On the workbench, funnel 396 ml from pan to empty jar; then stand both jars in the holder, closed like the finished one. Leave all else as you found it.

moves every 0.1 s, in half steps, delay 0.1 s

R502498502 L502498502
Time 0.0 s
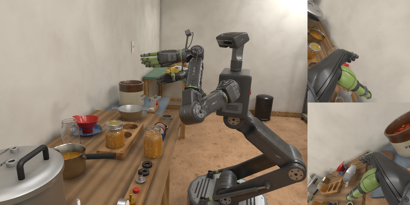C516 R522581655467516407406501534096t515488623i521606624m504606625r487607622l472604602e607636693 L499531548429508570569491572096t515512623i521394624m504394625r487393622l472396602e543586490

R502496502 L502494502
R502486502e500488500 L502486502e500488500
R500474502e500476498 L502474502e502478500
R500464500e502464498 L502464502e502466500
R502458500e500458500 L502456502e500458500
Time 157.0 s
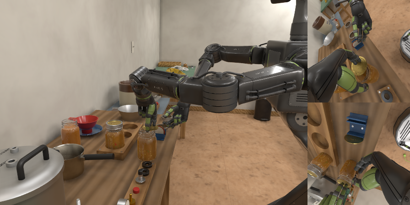C516 R517599503434509425504600508018t515530624i524563625m506563626r490540566l478539559e586531588 L499593471498599490480490402066t515494625i524413625m507413625r490460566l478461560e545542401

L498502494
L496502492m499499500
L498502492
L500498494
L500492496
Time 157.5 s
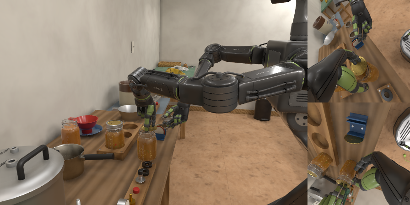C516 R517599503434509425504600508018t515530624i524563625m506563626r490540566l478539559e586531587 L498593470498600490480490402066t515494625i524413625m506413625r490460566l478461560e546542401

L504490502
L508492506
L508496506
L506498506m501500500
L504500504
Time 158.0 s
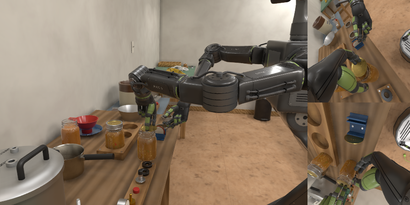C516 R517599503435509425504600508018t515530624i524563625m506563626r490540566l478539559e586531588 L499592470498599490480489403066t515494625i524413625m506412625r490460566l478461560e545542401

L504500502
hold
hold
hold
hold
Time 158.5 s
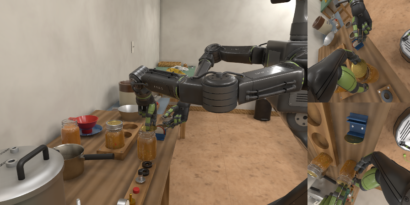C516 R517599503435509425504600508018t515530624i524563625m506563626r490540566l478539559e586531588 L499593471498599490480489403066t515494625i524413625m507412625r490460566l478461560e545542401

R502498498
hold
hold
hold
L496498492
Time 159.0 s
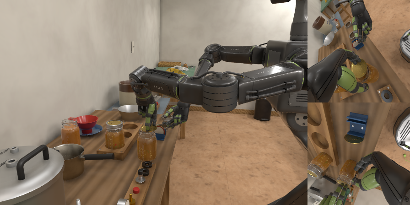C516 R516599503434509425504600508018t515530624i524563625m506563626r490540566l478539559e586531587 L499593471498599490480489403066t515494625i524413625m507412625r490460566l478461560e545542401

L489498487
L494500490
L500502496
L502504498
hold
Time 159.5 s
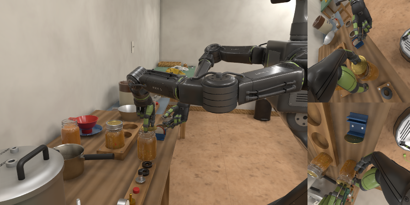C516 R516599503435509425504600508018t515530624i524563625m506563626r490540566l478539559e586531587 L497593469498599490480490402066t515494625i524413625m507412625r490460566l478461560e545542401

L500502496
L498502492
L497502490m499500500
L497500490
L500496494i499500500
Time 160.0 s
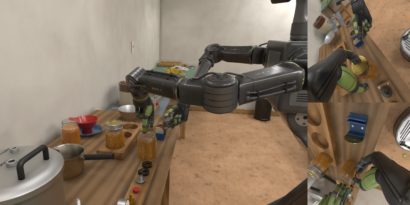C516 R517599503434509425504600508018t515530624i524563625m506563626r490540566l478539559e586531587 L496593468498600490480490402066t515494625i524413625m506413625r490460566l478461560e546543401

L502492498
L504490504
L508492508
L508496510
L506500508i501500500
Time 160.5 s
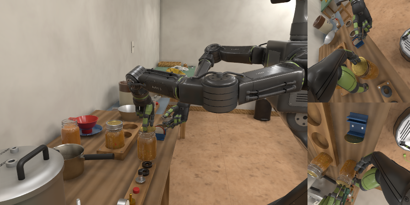C516 R516599503435509425504600508018t515530624i524563625m506563626r490540566l478539559e586531587 L497592468498599490480490402066t515494625i523413625m506413625r490460566l478461560e546542401

hold
hold
L504498500
hold
hold
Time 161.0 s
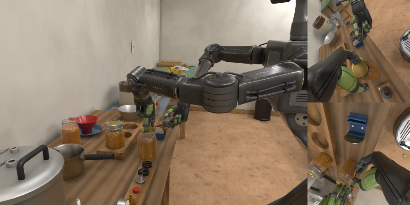C516 R516599503435509425504600508018t515530624i524563625m506563626r490540566l478539559e586531587 L497593469498599490480489403066t515494625i524413625m506413625r490460566l478461560e545542401

L504500498
L504502498
L504504498
hold
L502502498m501500500
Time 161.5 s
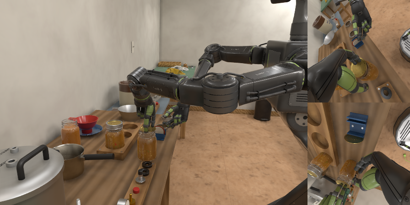C516 R517599503434509425504600508018t515530624i524563625m506563626r490540566l478539559e586531587 L497593469498599490480490402066t515494625i524413625m506413625r490460566l478461560e546543401

L498502494
L498502492i499500500
L498500494
L500498496
Le498494502
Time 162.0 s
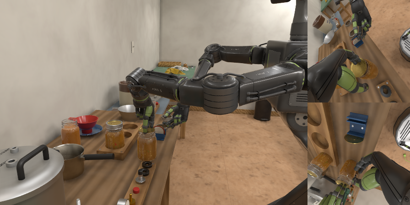C516 R516599503435509425504600508018t515530624i524563625m506563626r490540566l478539559e586531587 L496594467498599490481490402066t515494625i523412625m507413625r490460566l478461560e546543401

hold
Lm499500501
Li501500500
R502496502t500494500i500506500m500506500 L502494500
R508488510496502496500t500482500i500518500m500518500 L502476500
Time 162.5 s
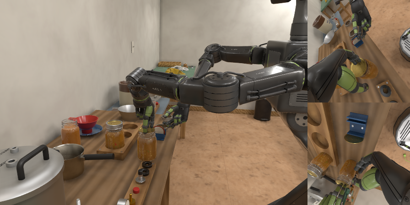C516 R517599503435509425504600508019t515530624i524563625m506564626r490540566l478539559e586531587 L497594467498599490480490402066t515494625i524413625m506413626r490460566l478461560e546542400

R513480517488506493500t500472500i500528500m500528500 L506454498
R511484523477514485500t500472500i499526500m500526500 L525440487
R507490524467518478500i499517499m500518499 L549440470
R503494524459522472500t500491499i500508499 L576466450e534484420
R501494522452526470500 L591496439
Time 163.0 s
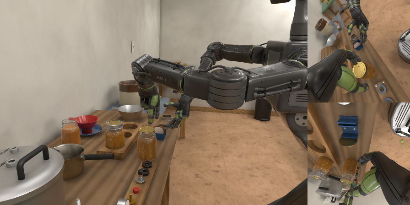C516 R518596508427503432517598487086t515496625i523597625m506597625r490540566l478539559e590528591 L503582463497599490480489403066t515494625i524413625m506413626r490460566l478461560e548538394

R501496524452528470500t500499500i500502500 L585524442
R501498526452530470500 L570540452
R499498526453532472500 L548542468
R501502526455532474500 L531532480
R501504524455534476500 L516518493
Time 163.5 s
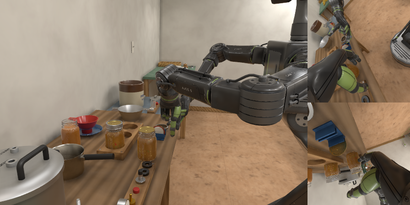C516 R517595516411500455530573439090t515494624i523600625m506599625r490540566l478539559e595531595 L522589450497599490481489402066t515494625i524413625m506413626r490460566l478461560e560540374

R501504524455536476500
R503504524457536478500
R503502522459536480500
R501502522461536478500
R499502520461538476500
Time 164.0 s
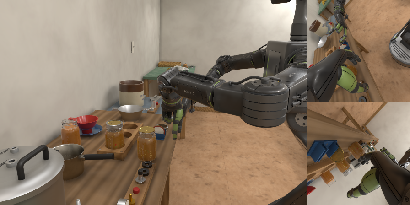C516 R516597523401508486516536408090t515494624i523600625m506599625r490540566l478539559e606547600 L523591449498599490480489403066t515494625i524413625m506413626r490460566l478461560e561541372

R499506522459540474500 L502498498
R497506524459540472500
R497504524461540472500
R497502524462542470500
R495506524464542470500e484484495
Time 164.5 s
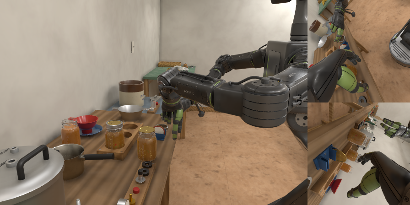C516 R516600531407533515483499401090t515494624i523600625m506599625r490540566l478539559e606547600 L523591449498599490480489403066t515494625i524413625m506413626r490460566l478461560e561541372

R495508522464540468500e482482493
R495506524464540468500e486484495
R495506526466542468500e486484495
R493508528466540466500e484476495
R491510528466538464500
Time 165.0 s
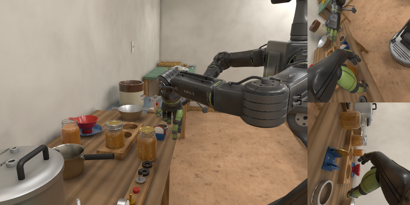C516 R515603539432567531444480420090t515494624i523600625m506599625r490540566l478539559e602542599 L523591449498599490480489403066t515494625i524413625m506413626r490460566l478461560e561541372

R494514530466536462500
R494516530464534460500
R492518532464532458500
R492522532466530458500
R493520528468526460500
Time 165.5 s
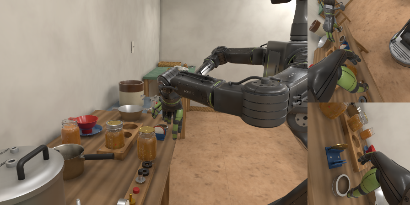C516 R513609547472594520415485449090t515494624i523600625m506599625r490540566l478539559e598534598 L523591449498599490480489403066t515494625i524413625m506413626r490460566l478461560e561541372

R495518526470524465500
R495512520477520473500e481484485
R499510514483514481500e494504494
R500504508491506488500e496506496
R504502504
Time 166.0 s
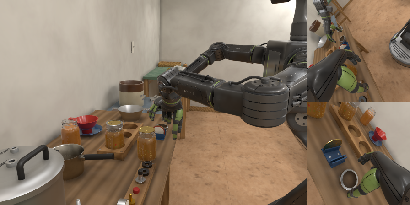C516 R513614552499600501406499467090t515494624i523600625m506599625r490540566l478539559e594529594 L523591449498599490480489403066t515494625i524413625m506413626r490460566l478461560e561541372

hold
hold
R502514502
R502528504
R500536504
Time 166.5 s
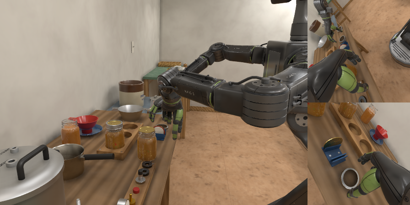C516 R513616552500600501406501467090t515494624i523600625m506599625r490540566l478539559e593529594 L523591449498599490480489403066t515494625i524413625m506413626r490460566l478461560e561541372

R500538504
R502532502
R502524502
R502520500
R502518500
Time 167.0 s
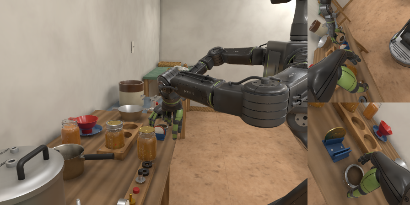C516 R513625553500600501406501467090t515494624i523600625m506599625r490540566l478539559e592535593 L523591449498599490480489403066t515494625i524413625m506413626r490460566l478461560e561541372

R502508500
hold
hold
hold
Rt500512500i500487500m500488500
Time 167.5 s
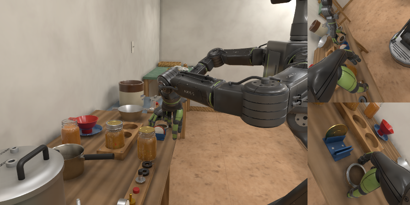C516 R513627553500600501406500467090t515494624i523600625m506599625r490540566l478539559e591537592 L523591449498599490480489403066t515494625i524413625m506413626r490460566l478461560e561541372

hold
Rt500510500i500488500m500488500
Rt500498499i500499500m500495500
Rt500507500i500497500m500498500
Rt501523499i499491500m500493499r500501498l501500498
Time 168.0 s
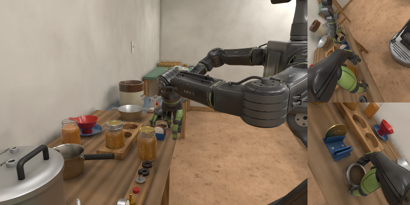C516 R513627553500600501406500467070t515502624i524588625m506587625r490540566l478539559e591537592 L523591449498599490480489403066t515494625i524413625m506413626r490460566l478461560e561541372

Rt502536496i499483499m500486498r500500497
Rt502537495i499481499m500483497r500500497l501500497
Rt502538493i499479498m500481496r500500497
Rr500500497l501500498
Rr500500497l500500498
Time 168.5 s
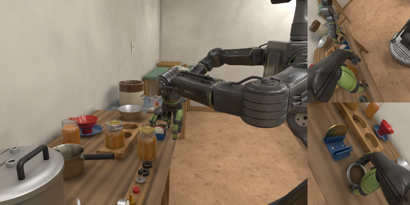C516 R513627553500600501406500467066t515506625i524587625m507587625r490540562l479539556e591537592 L523591449498599490480489403066t515494625i524413625m506413626r490460566l478461560e561541372

Rr500500497l500500498
Rt503537493l500501498
Rt502535495i498481499m499482497r500501497l500501498
Rt502533495m499483497l500501498
Rt502530497i498483499m499485498
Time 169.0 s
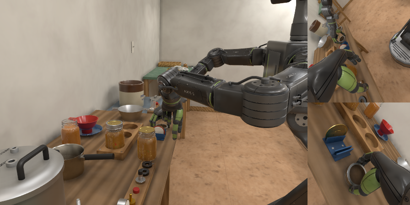C516 R513627553500600501406500467066t515506625i524587625m506587625r490541558l479540553e591537592 L523591449498599490480489403066t515494625i524413625m506413626r490460566l478461560e561541372

R502490500t502529497i498484499r500501499l500501499
R502474500t502531496i498483499
R502464500t503536494i498481498m500483497r499501499l500501499
R502464498t503538493i499480498m500482496r499501499e500476502
R502474498r500502499
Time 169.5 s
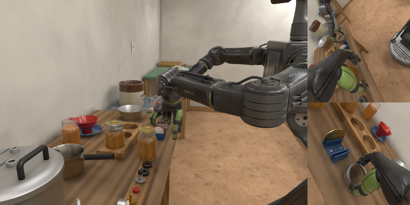C516 R512622553500600501406500467066t516506625i523586625m506586625r490542556l478542551e592535593 L523591449498599490480489403066t515494625i524413625m506413626r490460566l478461560e561541372

R502486500
hold
Rt502535494i498481498m500483497
Rt502534495i498482498m500484497
R502488500t501532496i498483499m500485498
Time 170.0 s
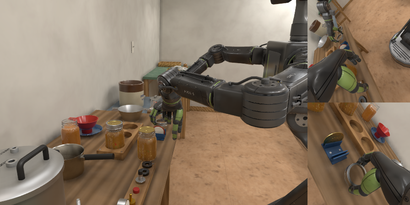C516 R512620553500600501406500467066t516506624i524586625m506586625r490543556l478542551e592532593 L523591449498599490480489403066t515494625i524413625m506413626r490460566l478461560e561541372

R502472500t501531496
R502454498t501530497i499484499m500486498
R504442498t501530496m500486497
R504442498498500500500t502531496m500485497
R502454500t502533495i498482498
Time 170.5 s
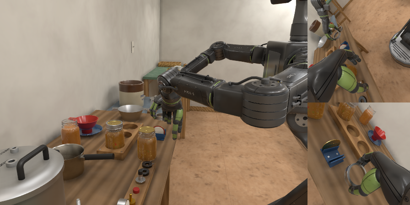C516 R513610553500600501406500467066t515506624i524586626m506586625r490543556l478542551e594528595 L523591449498599490480489403066t515494625i524413625m506413626r490460566l478461560e561541372

R502470500500500500500
hold
hold
hold
Rt502532496i499484499 B503503500
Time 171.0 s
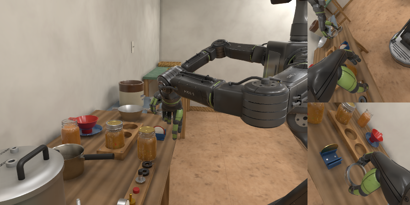C516 R513605553500600501406500467066t515506624i524586625m506586625r490543556l478542551e596525596 L523591449498599490480489403066t515494625i524413625m506413626r490460566l478461560e561541372

B512511500
B524522500
B533531500
B536534501
B534531501
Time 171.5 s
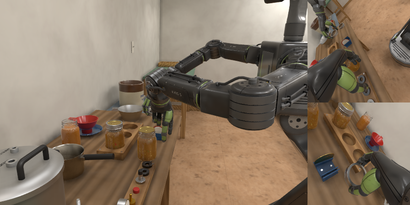C516 R500605545500600500405500467066t515505624i524586625m506586625r490543556l478542551e585525589 L510591441497599489480489403066t515494625i524413625m506413626r490460566l478461560e551541366

B526524500
B513513499
hold
hold
hold
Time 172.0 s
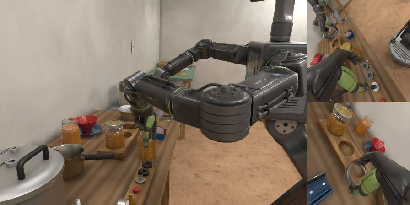C516 R489605539500600501405500467066t515505624i524586625m506586625r490543556l478542551e573525582 L499591435498599490480489403066t515494625i524413625m506413626r490460566l478461560e538541357

hold
hold
hold
hold
hold
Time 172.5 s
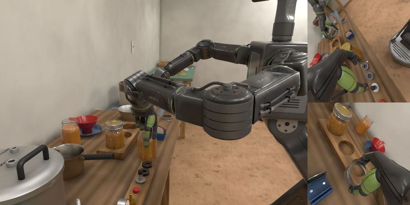C516 R489605538500600501406500467066t515505624i524586625m506586625r490543556l478542551e573525582 L499591435498599490480489402066t515494625i524413625m506413626r490460566l478461560e538541358

hold
R504496498500498500500
R501482484504492500500
R502464466510484497500
R507446446516474495500
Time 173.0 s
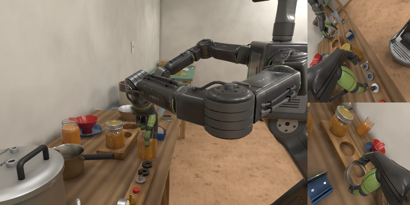C516 R489603537500600503407501463066t515505624i524586625m506586625r490543556l478542551e572524581 L499591435498599490480489403066t515494625i524413625m506413626r490460566l478461560e538541358

R511434431518466493500
R510432417518454493500
R511442407518446491500e455468450
R511454405513442489500e453480446
R511464409507442488500e453498446
